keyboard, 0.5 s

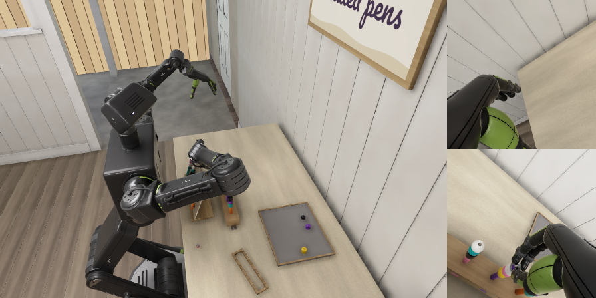R -27 881 894, -1 100 1, 98 0 21, 4, tips 15 38 124, 24 58 125, 6 56 125, -10 41 58, -22 41 52. L -133 688 1326, 0 100 0, -95 0 -30, 96, tips 15 12 123, 21 -106 124, 4 -106 125, -13 -107 122, -28 -104 102. Base. Camera 1035, -3 62 79, 100 5 0

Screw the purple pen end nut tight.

R> w1 e59 x4 ring -1 1 -2 little 0 0 -1
